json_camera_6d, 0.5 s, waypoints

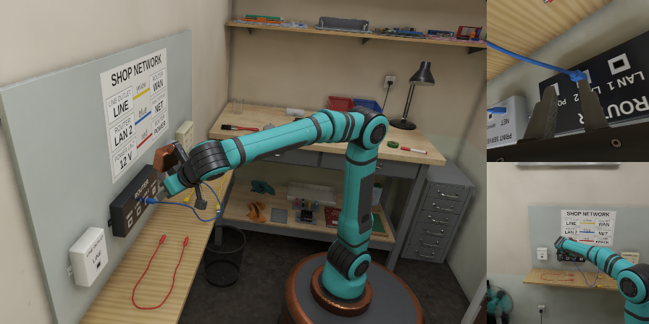R -227 93 995, -63 43 64, -56 32 -77, 25. Camera 713, 7 -89 -44
{"arm": {"position": [-0.227, 0.093, 0.995], "rotation": [0.534, 0.845, -0.036, -0.558, 0.320, -0.766], "gripper": 0.025}}

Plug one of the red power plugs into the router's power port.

{"arm": {"position": [-0.218, 0.112, 0.983], "rotation": [0.153, 0.964, -0.219, -0.933, 0.068, -0.353], "gripper": 0.025}}
